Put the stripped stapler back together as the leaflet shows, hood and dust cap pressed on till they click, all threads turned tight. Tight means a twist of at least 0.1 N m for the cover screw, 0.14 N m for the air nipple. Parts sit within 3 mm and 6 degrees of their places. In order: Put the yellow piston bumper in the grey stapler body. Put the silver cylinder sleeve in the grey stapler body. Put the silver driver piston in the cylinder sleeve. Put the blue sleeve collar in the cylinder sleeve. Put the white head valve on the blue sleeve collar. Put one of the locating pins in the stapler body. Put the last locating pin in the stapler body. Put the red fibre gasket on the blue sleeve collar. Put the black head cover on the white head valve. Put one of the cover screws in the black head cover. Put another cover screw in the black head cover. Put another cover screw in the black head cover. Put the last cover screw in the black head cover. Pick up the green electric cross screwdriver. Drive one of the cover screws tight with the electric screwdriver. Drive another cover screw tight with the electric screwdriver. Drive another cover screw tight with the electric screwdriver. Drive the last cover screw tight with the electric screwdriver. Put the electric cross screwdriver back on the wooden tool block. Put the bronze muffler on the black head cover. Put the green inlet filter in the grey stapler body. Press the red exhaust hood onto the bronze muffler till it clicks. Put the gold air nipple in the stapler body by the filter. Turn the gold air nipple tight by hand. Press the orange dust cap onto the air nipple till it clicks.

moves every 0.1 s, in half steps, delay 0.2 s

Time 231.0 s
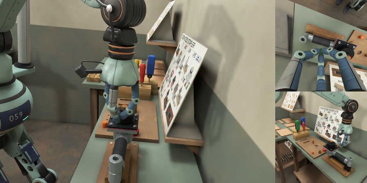C522 R498563367500600501526499596007t500488646i510506647m490506646e429470414

R503544443
R502538467
R500522486
hold
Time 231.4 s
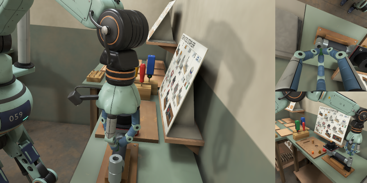C522 R499572351500600501526499597007t500488646i510506647m490506646e433482404

R500500500
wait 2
R501502501
R500506500
R500508500
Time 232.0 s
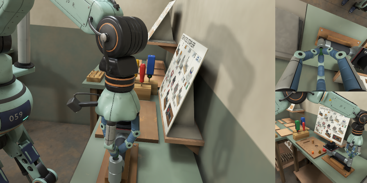C522 R499573350500600500526500596007t500488646i510506647m490506646e434484403

R500506500
R500506500
R500506500
R500506500
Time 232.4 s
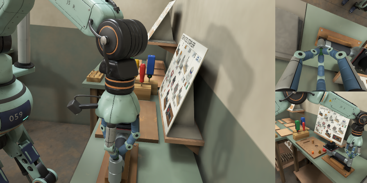C522 R499575350500600500526500596007t500488646i510506647m490506646e434484402

R499506501
R499506501
R500506500
hold
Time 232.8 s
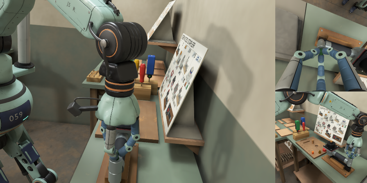C522 R499576350500600500526500596007t500488646i510506647m490506646e434484402

R500502500
hold
hold
Rt500506497i492495495m508495495
Rt500502499i497498499m503498499
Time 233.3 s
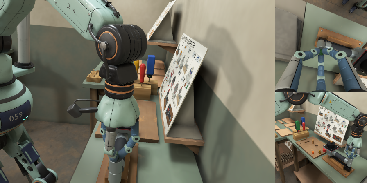C522 R499577350500600500526500596007t500488646i510506647m490506646e435485402

Rt500499500i501501500m499501500
Rt500497500i503502500m497502500
Rt500496500i504502500m496502500
hold
Ri503502500m498501500
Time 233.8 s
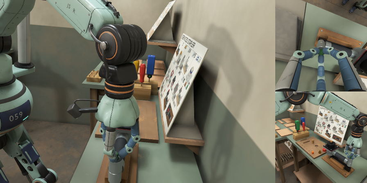C522 R499577350500600500526500596012t500486646i512507647m488507646e435485402

Rt500499500m499501500
Rt500499500m499501500
R500498500
hold
R500492500
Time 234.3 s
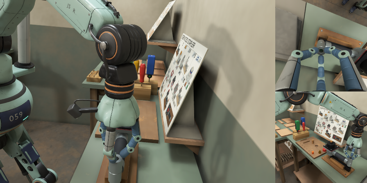C522 R499577350500600500526500596019t500483646i515509647m485508647e435485402

R500484503
R504470518501504501500
R508458540501510501500
R510456564500516500500
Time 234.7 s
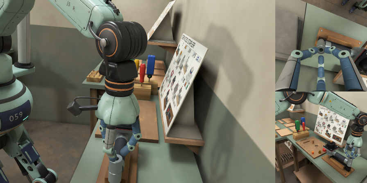C522 R499575350500600500526500596020t500482646i516509647m484509647e434484403

R512462583500518500500
R517470593500518500500
R518476595500518500500
R517480596500520500500
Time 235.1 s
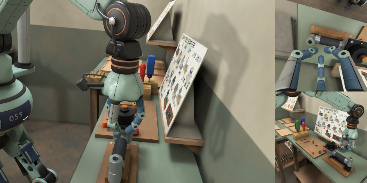C522 R501566363500600500536500593020t500482646i516509647m484509647e433476410

R515484595501520501500
R515488595501518501500
R517492596500518500500
R517496593500518500500
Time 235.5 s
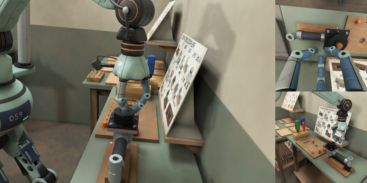C522 R505562385500600500550500587020t500482646i516509647m484509647e431468421

R517500596503518500500t500494500i505503500m495503500
R517506593503518500500t500493500i506503500m494503500
R515514592500518500500i505503500m495503500
R512524572500514500500t500490500i509505500m491506500
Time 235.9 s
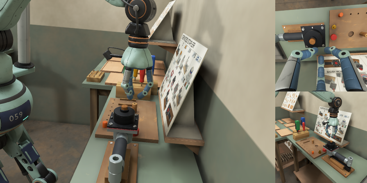C522 R508561406500600500561500579022t500481646i517510647m484509647e431465430

R508538551501512499500
R504556524
R501568507m497501500
R500582500501500501500
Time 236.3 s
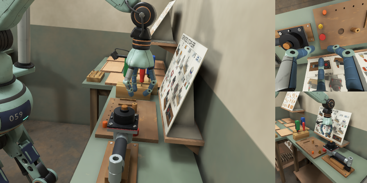C522 R511566422500600500570500571043t500470646i525515647m475515647e434465437

R500588497
R501588499
R500584500
R499566501
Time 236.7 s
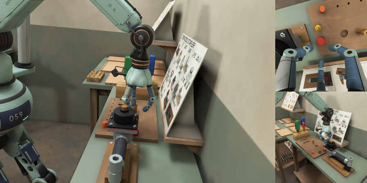C522 R511584423499600500571500571048t500468646i528516647m472516647e440472436

R500544500
R500524500
hold
hold
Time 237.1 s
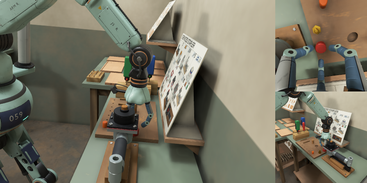C522 R511598423500600500571500571048t500468646i528516647m472516647e446480435

hold
hold
R499506499
R496512499
R497516500
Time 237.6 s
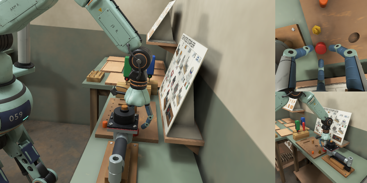C522 R511599423500600500571500571048t500468646i528516647m472516647e446480435

R500518500
R500518500
R501514499
R500510500
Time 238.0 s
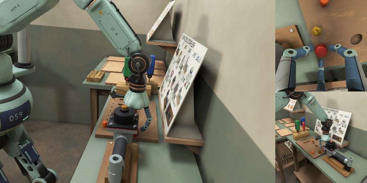C522 R511603423500600500571500571048t500468646i528516647m472516647e447482434

R500506500
hold
hold
Rt500504500i495497500m505498500
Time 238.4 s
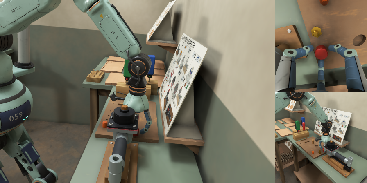C522 R511605423500600500571500571048t500468646i528516647m472516647e448483434

hold
Rt500504500m505498500
Rt500504500i495497500m504497500
Rt500504500i495497500m504497500
Rt500504500i495497500m504497500
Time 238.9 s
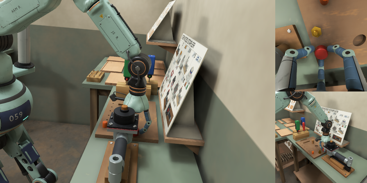C522 R511605423500600500571500571039t500472646i523513647m476514647e448483434

Rt500503499i495497498m505497498
Rt500511495i485492492m515492492
Rt500519491i476486485m524486486
Rt500521490i474485483m526485484
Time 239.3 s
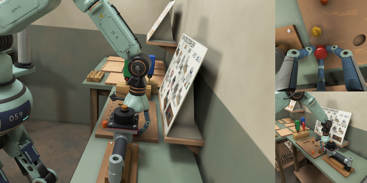C522 R511605423500600500571500571034t500474647i521512647m478512647e448483434

hold
Ri475486485
hold
hold
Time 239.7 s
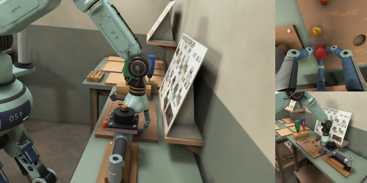C522 R511605423500600500571500571030t500476646i519511646m479511646e448483434

R500492500
R500480500
R500452500
R499424499
R497406497
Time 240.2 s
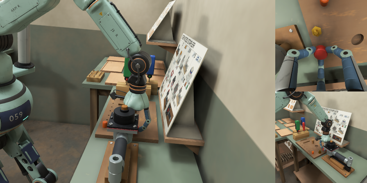C522 R511602423500600500571500571030t500476646i519511646m479511646e447482434

R497398494
R497394489
R496396487
R496394484
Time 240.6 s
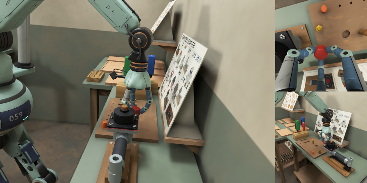C522 R510580422500600500571500571030t500476646i519511646m479511646e439471435

R493400482
R492398477
R492400475
R489402469
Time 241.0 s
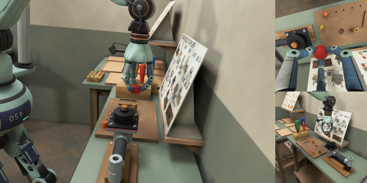C522 R509557418500600500571499571030t500476646i519511646m479511646e430463435

R486404460
R485418453
R482440450
R483482452
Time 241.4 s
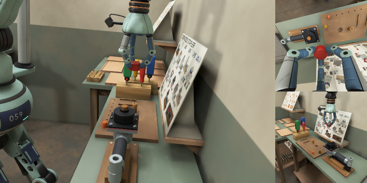C522 R506535410500600500571499571030t500476646i519511646m479511646e424458434

R483524455
R487566465
R490592476
R494600486
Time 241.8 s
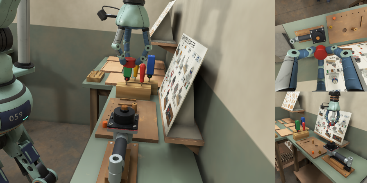C522 R502535400500600501571500571030t500476646i519511646m479511646e422457431

R497598492
R499582496
R499554499
R499528501
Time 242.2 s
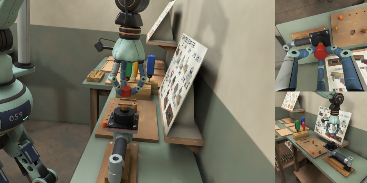C522 R501556397500600501571500571030t500476646i519511646m479511646e426461428

hold
hold
hold
hold
R500502500i476486486m526487485
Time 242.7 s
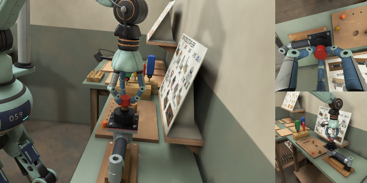C522 R501562397500600500571500571030t500476646i519511646m479511646e428463427

R500506500
R501508501
R501510501
R500510500
R500510500
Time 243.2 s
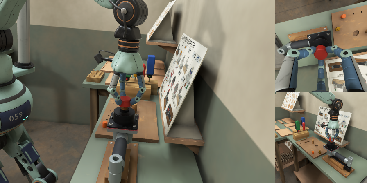C522 R501563397500600500571500571030t500476645i519511646m480512646e428463427

R500508500
R500508500
R500508500
R500508500
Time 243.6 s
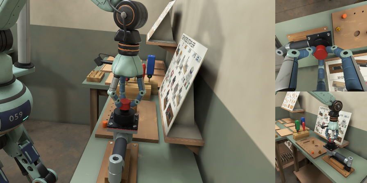C522 R501565397500600500571500571030t500476645i519511646m480512646e429464427

R500508500
R500508500
R500508500
R500508500
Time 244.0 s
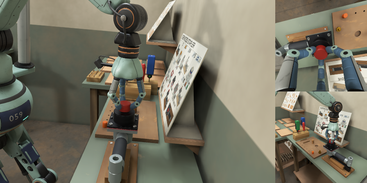C522 R501567397500600500571500571030t500476645i519511646m480512646e429464427

R500510500
R500512500
R500516500
R500518500
R500522500m524485486
